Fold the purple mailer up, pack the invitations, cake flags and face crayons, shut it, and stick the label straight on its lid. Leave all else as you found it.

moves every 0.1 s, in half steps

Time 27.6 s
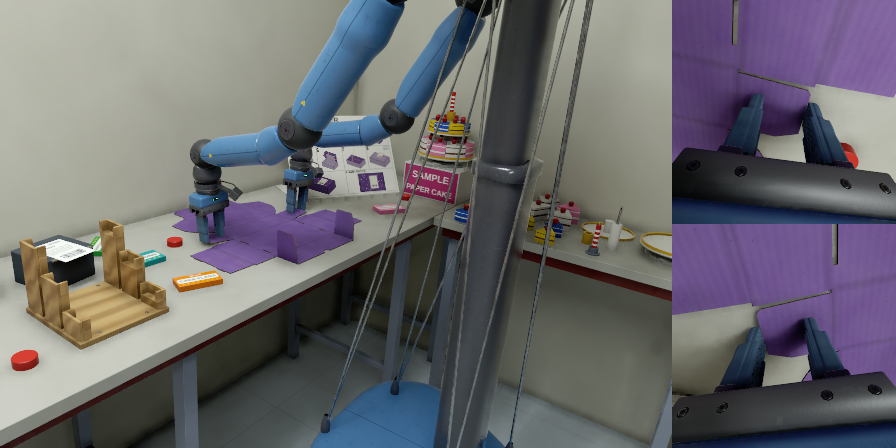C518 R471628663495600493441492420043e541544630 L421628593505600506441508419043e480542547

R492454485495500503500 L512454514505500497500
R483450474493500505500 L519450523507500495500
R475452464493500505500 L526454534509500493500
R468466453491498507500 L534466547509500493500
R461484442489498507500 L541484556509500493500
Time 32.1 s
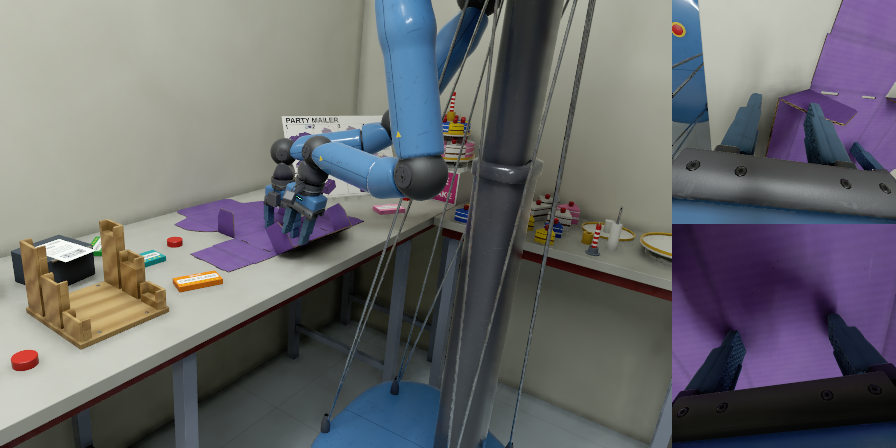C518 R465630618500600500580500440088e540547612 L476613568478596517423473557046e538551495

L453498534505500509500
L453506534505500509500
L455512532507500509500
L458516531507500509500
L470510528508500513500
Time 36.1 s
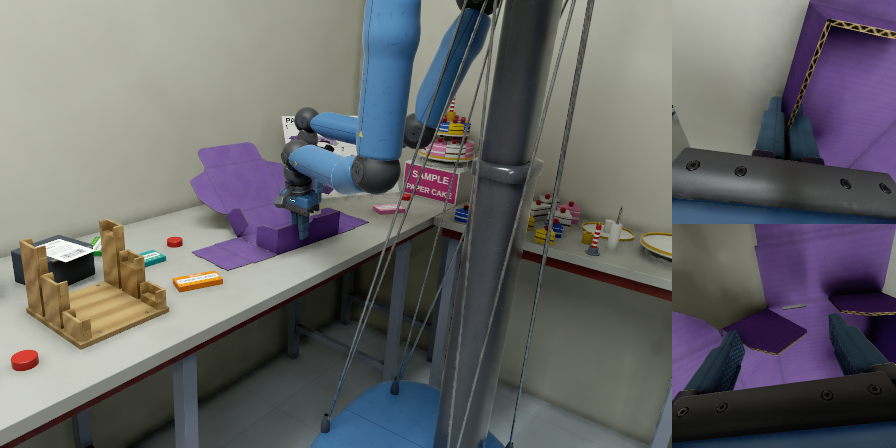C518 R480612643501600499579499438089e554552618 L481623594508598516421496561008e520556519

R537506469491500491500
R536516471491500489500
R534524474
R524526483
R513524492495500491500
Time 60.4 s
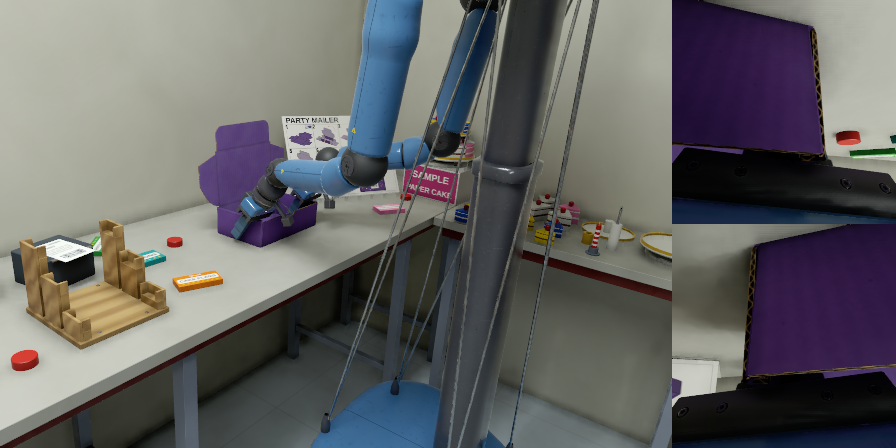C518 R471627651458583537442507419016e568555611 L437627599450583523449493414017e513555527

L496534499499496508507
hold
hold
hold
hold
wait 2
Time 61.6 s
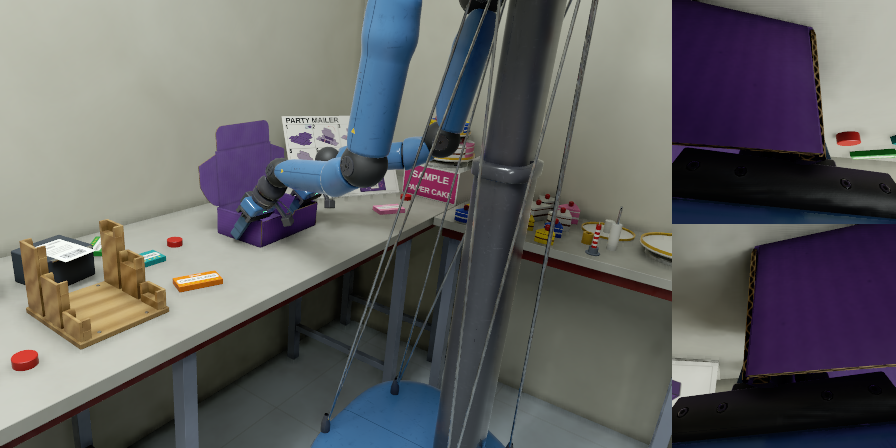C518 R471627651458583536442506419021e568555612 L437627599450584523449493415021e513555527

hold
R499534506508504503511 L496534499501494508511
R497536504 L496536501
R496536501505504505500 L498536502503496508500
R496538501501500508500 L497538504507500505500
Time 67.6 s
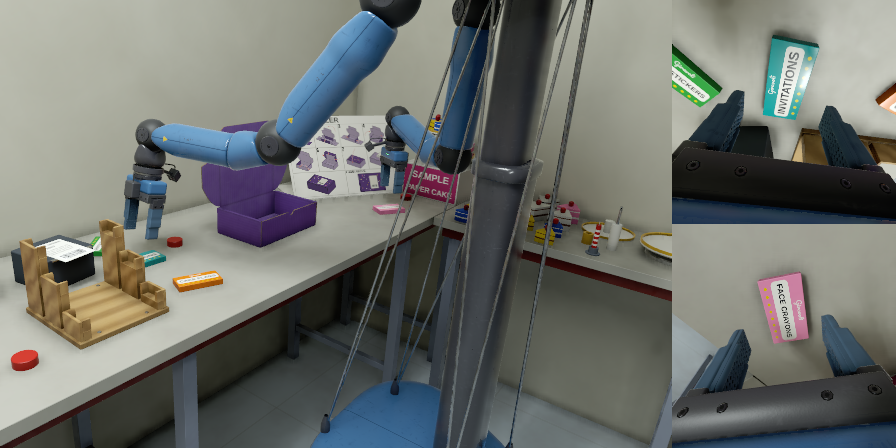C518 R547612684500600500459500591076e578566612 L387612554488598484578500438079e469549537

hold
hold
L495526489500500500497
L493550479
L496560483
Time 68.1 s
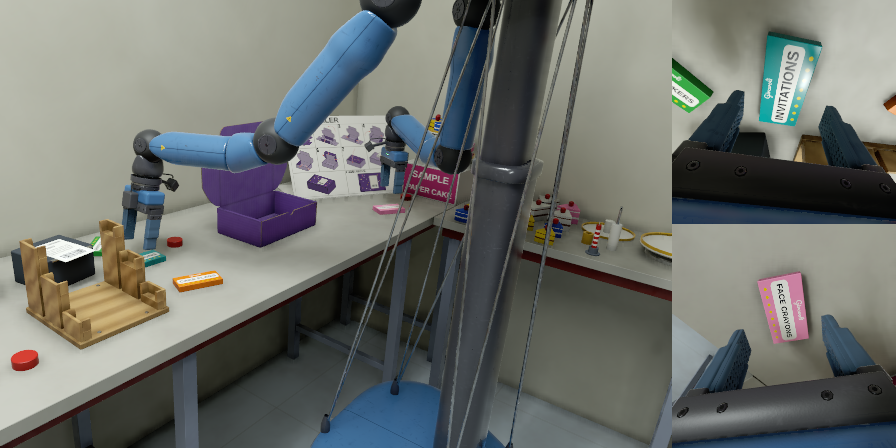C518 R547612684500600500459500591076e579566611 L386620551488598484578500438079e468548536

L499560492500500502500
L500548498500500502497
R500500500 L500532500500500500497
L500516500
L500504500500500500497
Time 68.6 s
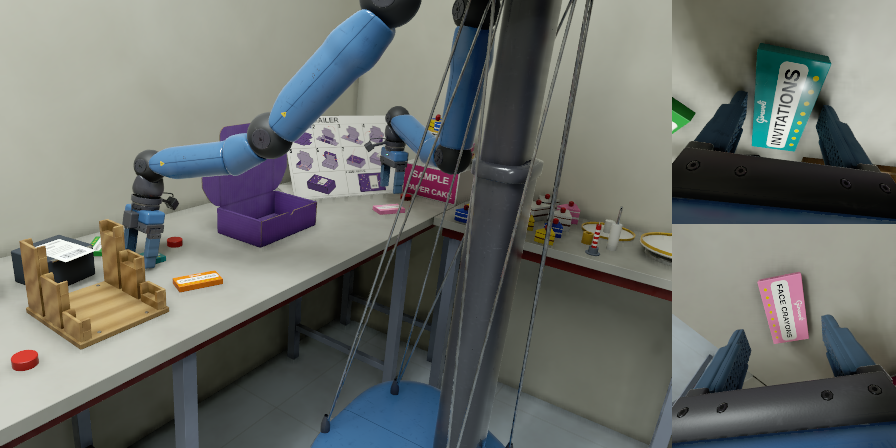C518 R547612684500600500459500591076e579566611 L386630551488598484578499438070e465546537

hold
L500498500500500502497
hold
L502500500500500500497
hold
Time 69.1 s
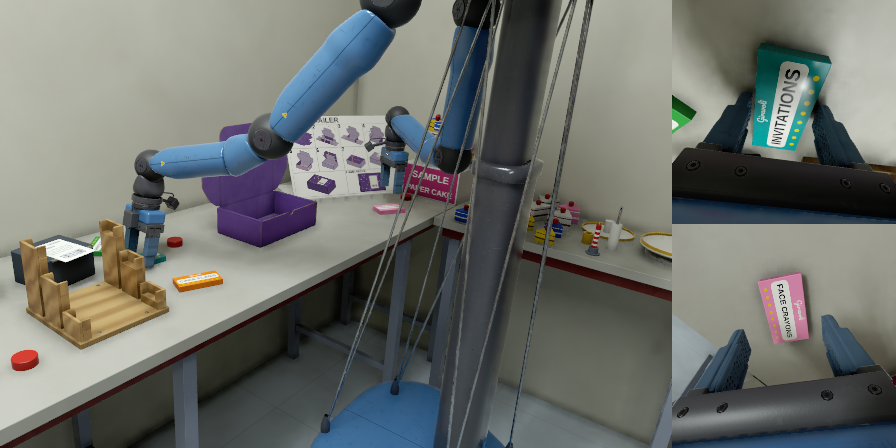C518 R547612684500600500459500591076e579566611 L386630551487598484579500438064e465546537

L500500498500500500497
hold
L500500500500500500497
hold
L500500500500500500497
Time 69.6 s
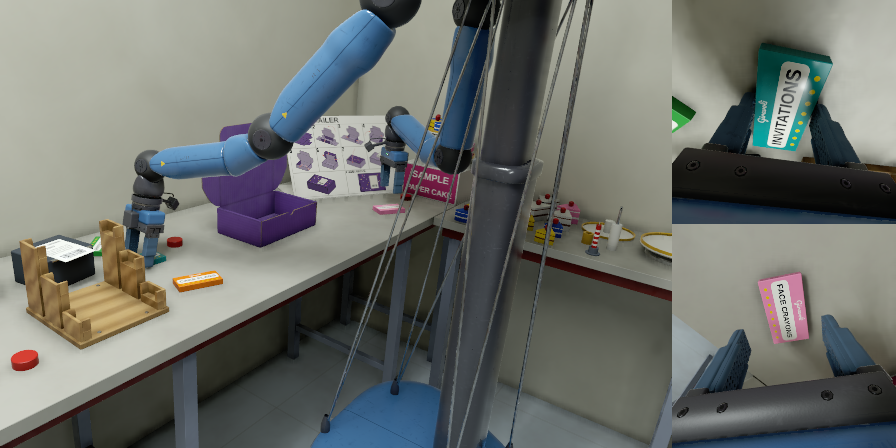C518 R547612684500600500459500591076e579566611 L386630551487598484578500438055e465546537

hold
L500500500500500500497
hold
hold
L500498500500500500497
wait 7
L500474498
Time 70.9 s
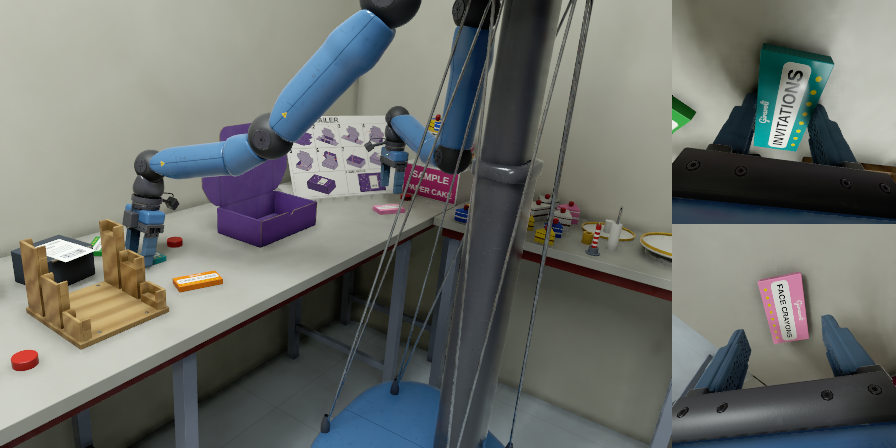C518 R547612684500600500459500591076e579566611 L386630551487598484579500438054e465546537

L504450501500504500500
L524436513500522500500
L547432527500540500500
L572446538500548500500
L588466550500552498500
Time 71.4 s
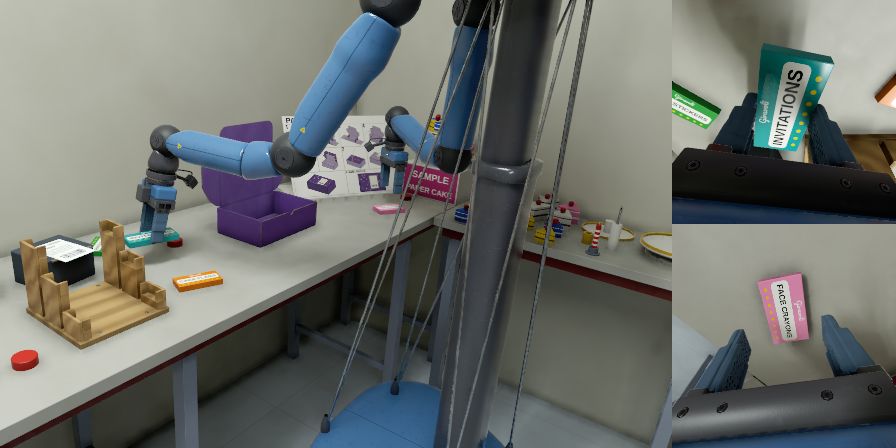C518 R547612684500600500459500591076e579566611 L395614556483598488560501420054e480556534

L595476555500554498500
L597478556500552500500
L599480556500552500500
L597482558498554498500
L590482565498552498500
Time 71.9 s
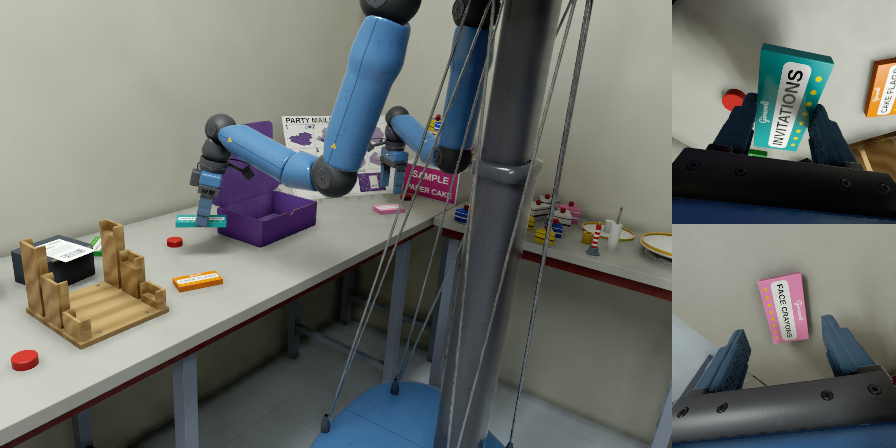C518 R547612684500600500459500591076e579566611 L422608571479598497513500401054e501563531

L583480576500552498500
L573482587500554498500
L562484595500554500500
L551484602502552500500
L544484605502550498500
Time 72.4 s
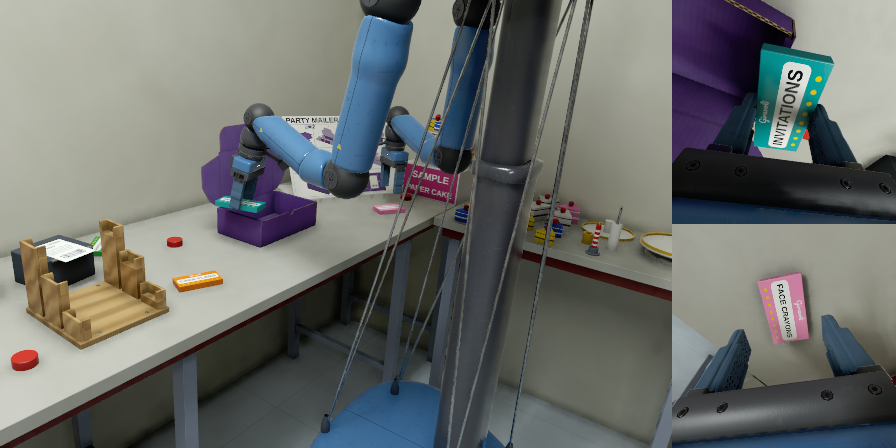C518 R547612684500600500459500591076e579566611 L441603595480598507464499407054e506564534

L540484606500536498500
L537486602500520500500
L525490566
hold
L500498500
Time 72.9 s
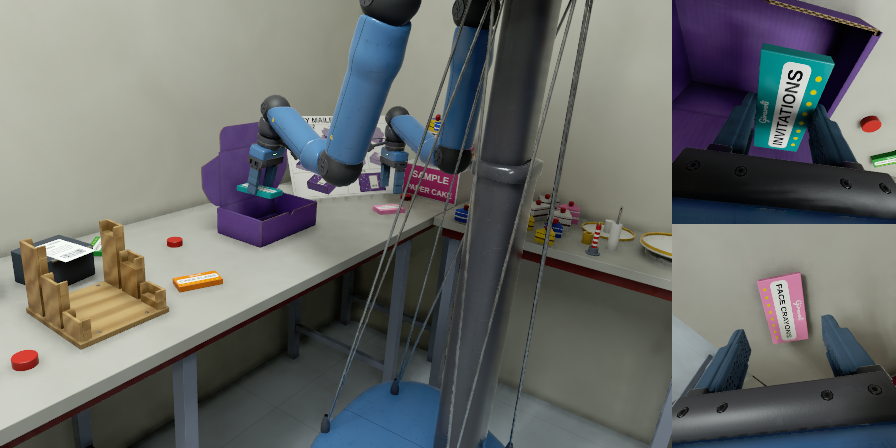C518 R547612684500600500459500591076e579566611 L449600616482598510447499415054e502561545

L498498498502500498500
hold
hold
hold
hold
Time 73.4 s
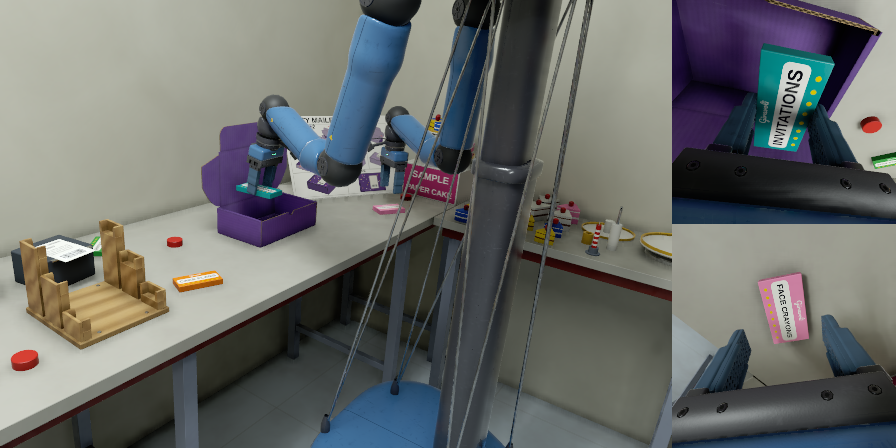C518 R547612684500600500459500591076e579566611 L449600615483598511447500415054e502561544

L493532507500502500500
L486564512
L489576509500504500500
L495578503
L500580500500504500500
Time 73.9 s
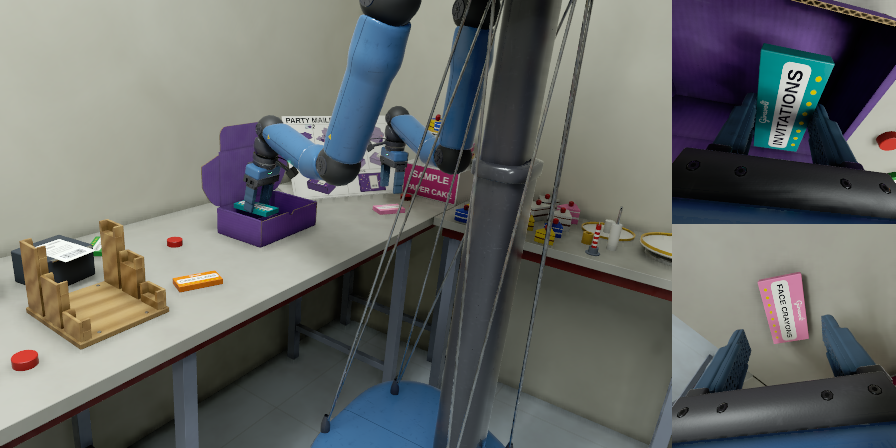C518 R547612684500600500459500591076e579566611 L446616618483598511445500416054e502560545

L502574498
L502554498
L502532500500502502514
L500514500
L500504498500500500500
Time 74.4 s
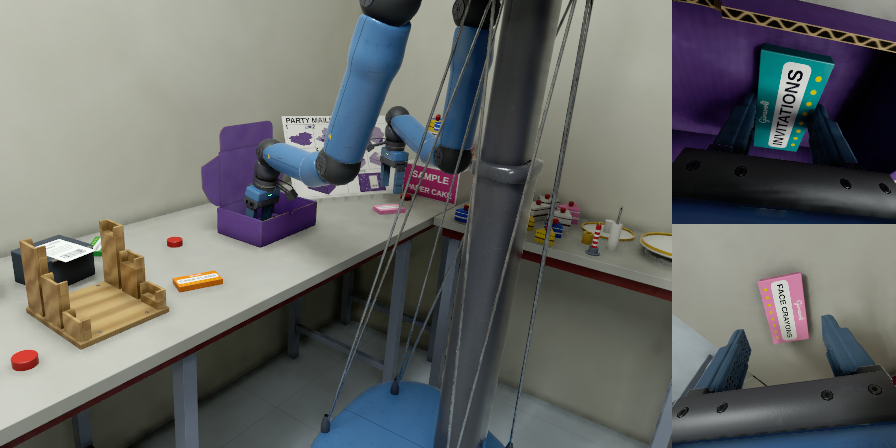C518 R547612684500600500459500591076e579566611 L447629617483598511444500417054e501560545

hold
hold
hold
hold
hold
L500454502
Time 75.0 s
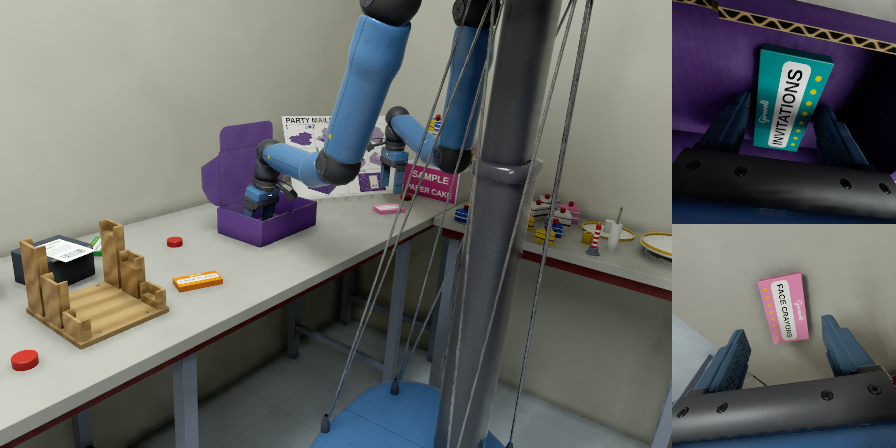C518 R547612684500600500459500591076e579566611 L447629617483598511444500417068e501560545

L500410502
L500398500
L499400494500496498503
L492418467501480496500
L485442433499462492500
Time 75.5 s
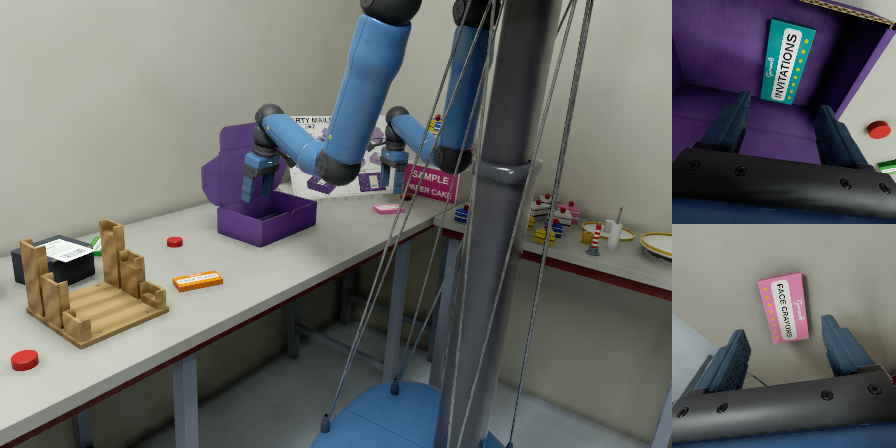C518 R547612684500600500459500591076e579566611 L446604615483598511449501414068e501561544

L479476404499452490500
L475504388499450492500
L474516381499452492500
L474518381499452490500
L475518384497452490500
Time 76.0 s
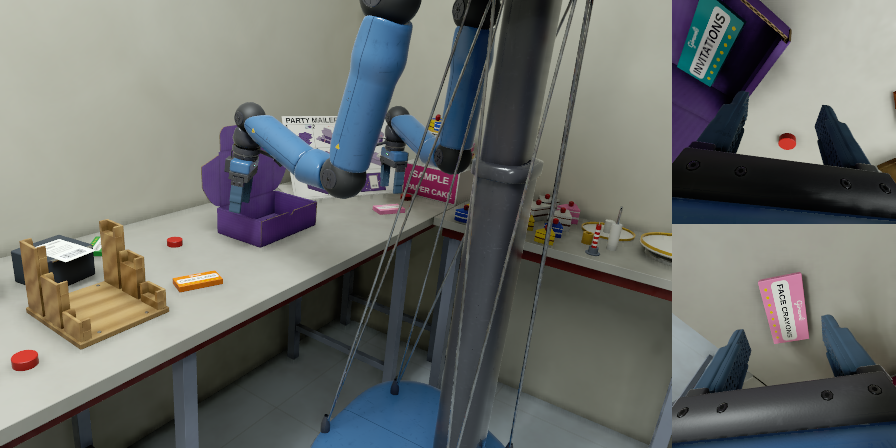C518 R547612684500600500459500591076e579566611 L439604585489599505493504400071e505564532

L475518384497452492500
L473518383499452492500
L473518383499452492500
L476518382497452492500
L474518381497454492500
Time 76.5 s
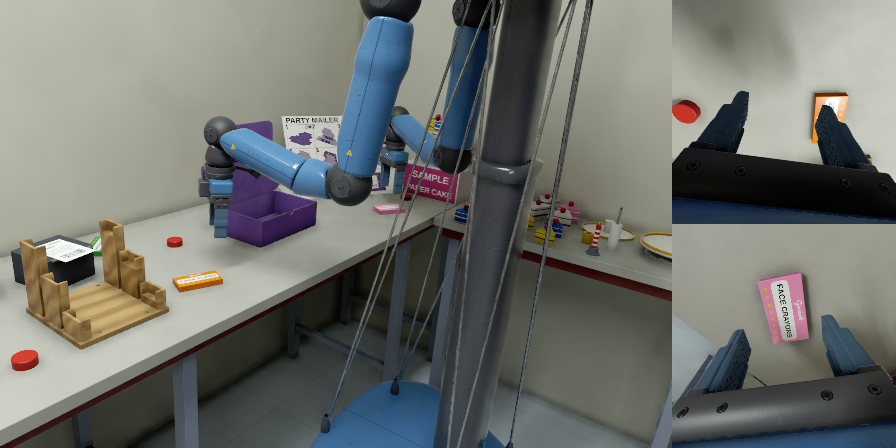C518 R547612684500600500459500591076e579566611 L432609552497600501539502408071e507565524

L473518383499468494500
L474518392499482496500
L485510433498490498500
L495502479
hold
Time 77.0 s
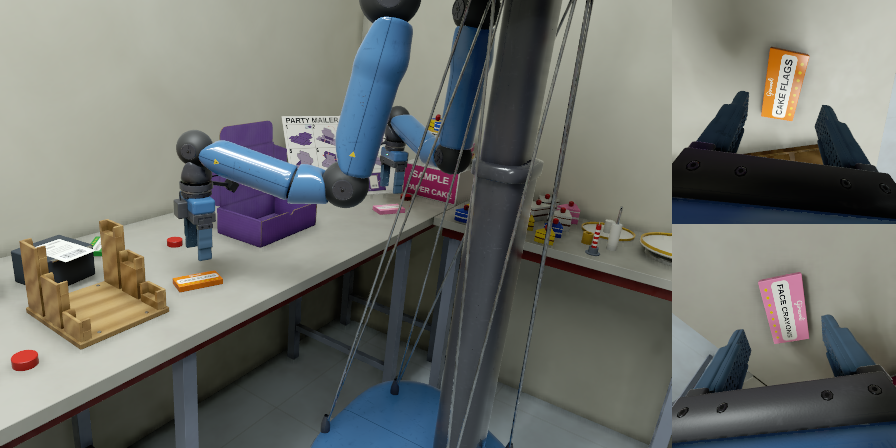C518 R547612684500600500459500591076e579566611 L427612530501600500555500416071e505565521

hold
hold
hold
R502528502500500500497 L499528496500500500497
R503556505 L499556496
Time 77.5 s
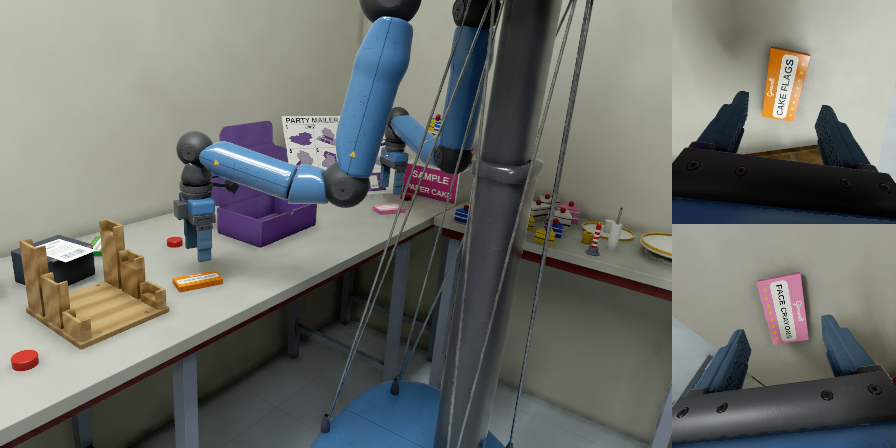C518 R548615684500600500459500591076e579566611 L427615530501600500554500416071e505565521

R502564502 L500564498
R502560500 L500560500
R502548500502500500497 L500548500500500502497
R500534500502500500497 L500534500500500502497
R500516500 L500518500
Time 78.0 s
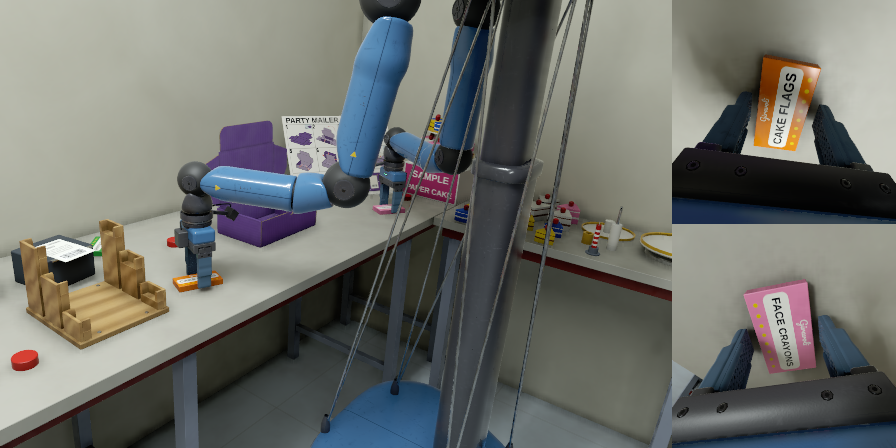C518 R548630685500600500459500591070e579566611 L427630530500600500555500416065e506565521

L500504500500500500497
hold
R500500500500500500497 L500498500500500500497
hold
R500500500500500500497 L500500498500500500497
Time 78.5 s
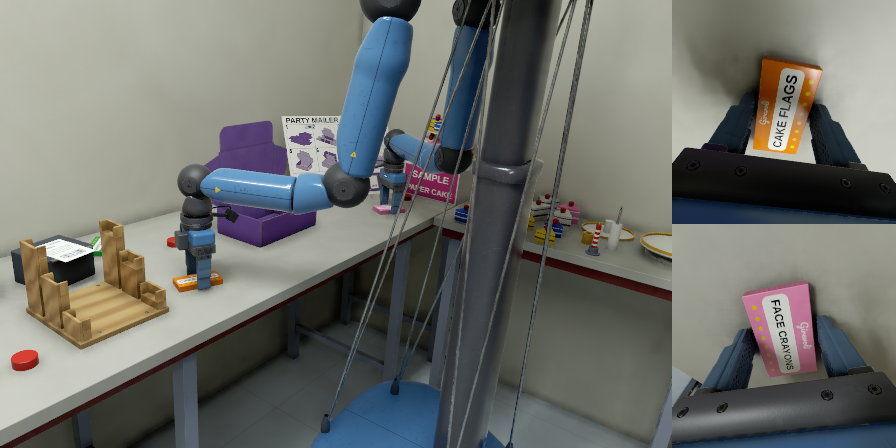C518 R548630685500600500459500591067e579566611 L427630530500600500555499416059e506565521

hold
R500498500500500500497 L500500500500500500497
hold
R500500500500500500497 L500498500500500500497
hold
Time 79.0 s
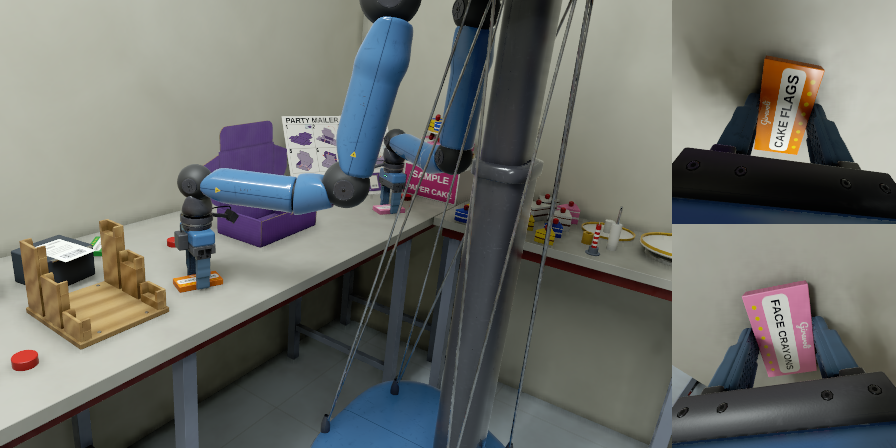C518 R548630685500600500459500591058e579566611 L427630530500600500555499416050e506565521

R500500500500500500497 L500500500500500500497
hold
R500498500500500500497 L500500500500500500497
hold
hold
R500500500 L500500500502500500497
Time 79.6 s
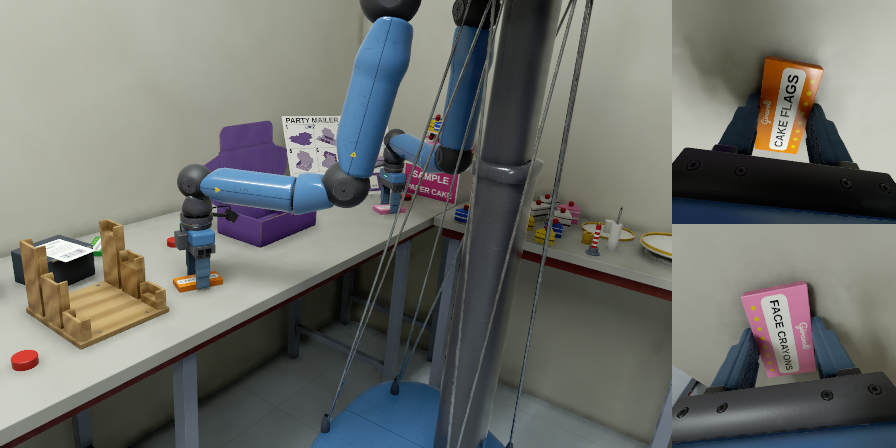C518 R548630685500600500459500591055e579566611 L427630530500600500555500416048e506565521

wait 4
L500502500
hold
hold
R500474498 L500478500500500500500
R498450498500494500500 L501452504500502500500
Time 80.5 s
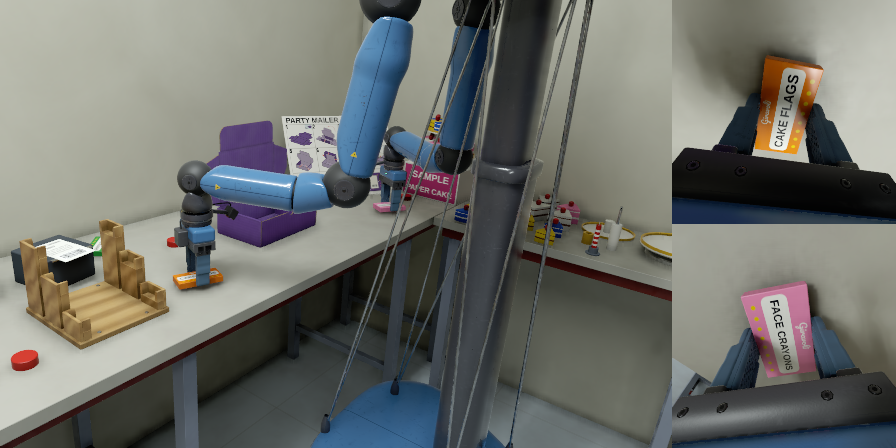C518 R548626685500600500458500591055e579566611 L427627530500600500554500416048e506565521

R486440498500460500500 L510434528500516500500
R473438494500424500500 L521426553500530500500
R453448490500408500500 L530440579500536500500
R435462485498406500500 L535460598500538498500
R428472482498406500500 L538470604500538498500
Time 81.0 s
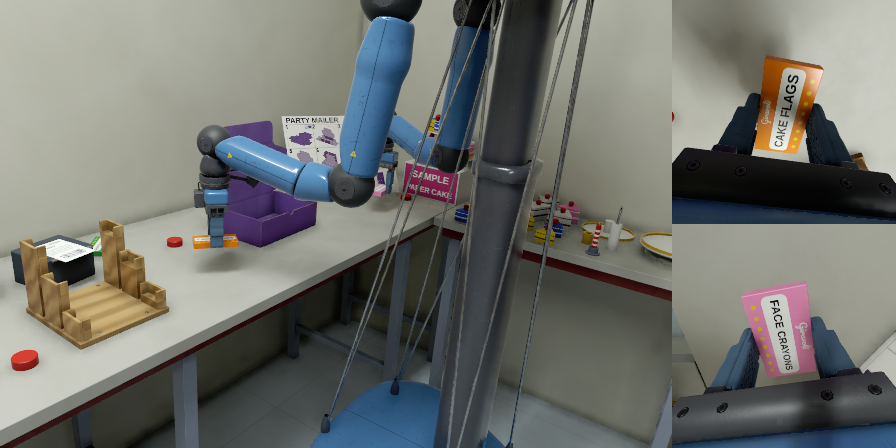C518 R536612682500600500407500537055e577566613 L434611550500600500527500404049e508565523

R426476482500406500500 L536474606500538500500
R426476482500406500500 L536476608502536500500
R426474482500406500500 L538478608502536498500
R428476482498408500500 L536482610500538498500
R428478482498408500500 L533486611500538498500
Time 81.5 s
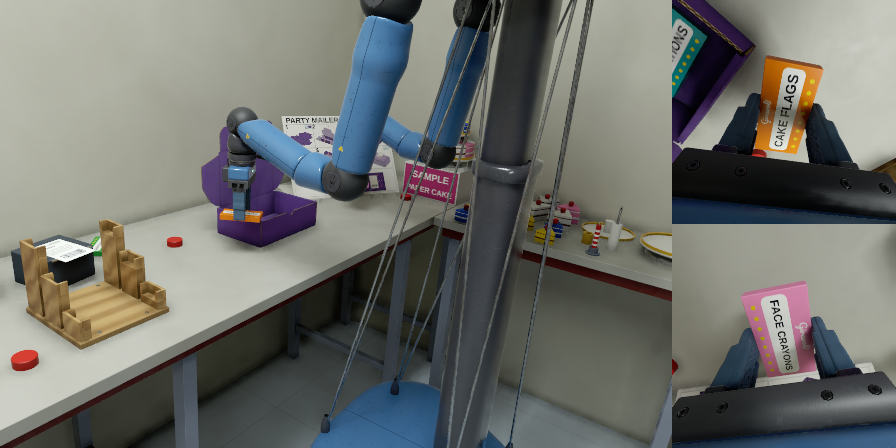C518 R515606677501600500414501450055e570565620 L444605580500600499491499400048e505564530

R425476484500406502500 L531488613502538500500
R425476484500412502500 L531490613502538500500
R426476482500436500500 L533488611502538498500
R432476481500462500500 L533488611502536498500
R459486488500482500500 L533488611500536500500
